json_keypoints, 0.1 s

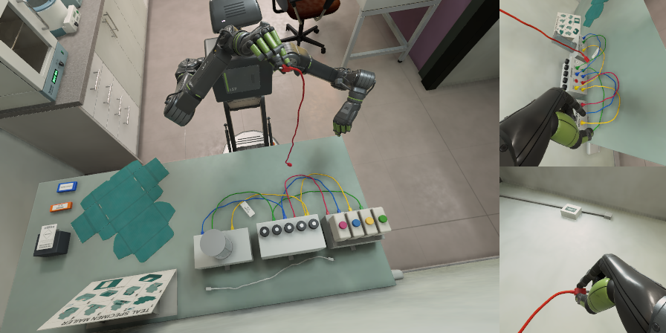R 445 106 754, 83 49 -26, 23 12 96, 2, tips 10 31 124, 17 52 126, 7 45 62, -10 43 56, -22 42 51. L 385 401 284, 28 20 -94, -53 85 2, 14, tips 15 -26 125, 15 -68 126, 6 -43 74, -10 -40 66, -21 -39 60. Base. Camera 903 -13 1175, -42 -1 -91, 13 99 -7
{"right": {"points": [345.2, 47.4, 785.9, 442.4, 104.8, 743.7, 447.6, 107.5, 765.1], "thumb": [10.1, 31.2, 124.0], "index": [16.6, 51.5, 125.7], "middle": [6.6, 45.3, 62.4], "ring": [-10.1, 43.4, 55.7], "little": [-22.0, 42.0, 51.0]}, "left": {"points": [350.4, 377.1, 396.1, 375.6, 415.2, 283.8, 393.6, 386.4, 283.2], "thumb": [15.4, -26.5, 124.6], "index": [14.9, -67.7, 125.9], "middle": [6.1, -43.1, 73.8], "ring": [-9.7, -40.1, 65.7], "little": [-21.4, -38.6, 59.7]}, "base": [0.0, 0.0, 0.000]}

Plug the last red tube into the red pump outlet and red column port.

{"right": {"points": [340.2, 49.8, 787.0, 437.8, 107.4, 746.2, 442.4, 109.8, 765.5], "thumb": [20.4, 59.4, 113.0], "index": [21.7, 23.0, 110.9], "middle": [6.6, 44.5, 63.1], "ring": [-10.2, 43.7, 55.4], "little": [-21.6, 42.1, 51.2]}, "left": {"points": [347.3, 378.5, 396.5, 372.6, 416.5, 284.2, 390.5, 387.8, 283.6], "index": [14.7, -67.3, 125.8], "middle": [5.7, -43.5, 73.7], "ring": [-9.8, -40.3, 65.1], "little": [-21.2, -38.6, 59.8]}, "base": [-0.2, 0.1, 0.000]}
